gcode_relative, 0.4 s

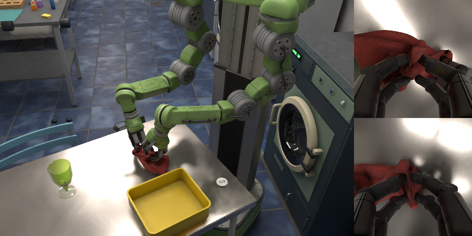R 413 -187 23, 3 27 -96, -34 -90 -26, 2, tips 18 -14 146, 18 3 146, -18 7 146, -18 -11 147. L 429 -93 50, 3 -34 -94, 15 -93 34, 10, tips 19 13 147, 18 -13 147, -18 -11 146, -18 11 146. Base. Camera 1125 638 1016, -60 -51 -61, -65 76 0

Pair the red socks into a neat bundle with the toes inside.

T1 G91 G1 X-0.1 Y1.6 Z2.3 A-1.4 B0.1 C0.3 S0.0
T2 G91 G1 X-3.9 Y29.4 Z30.2 A1.8 B-0.1 C-0.2 S27.8
T2 M100 (thumb) -0.1 9.3 0.2
T2 M100 (index) 0.0 -9.6 0.2
T2 M100 (middle) 0.0 -9.3 0.6
T2 M100 (ring) 0.0 8.3 -0.2
